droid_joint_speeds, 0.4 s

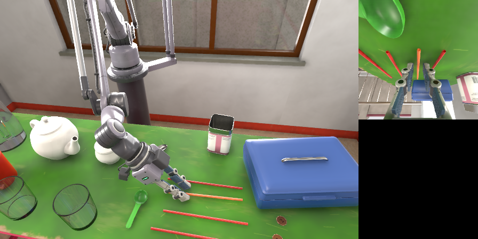R joints 21 50 146 37 80 -77, 555 -61 21, 38 49 -78, -79 61 0, 22. Camera 829 -202 519, -68 35 -65, 49 87 -4

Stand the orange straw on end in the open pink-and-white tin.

[0.00, -0.01, 0.00, 0.00, -0.01, 0.01, 0.95]
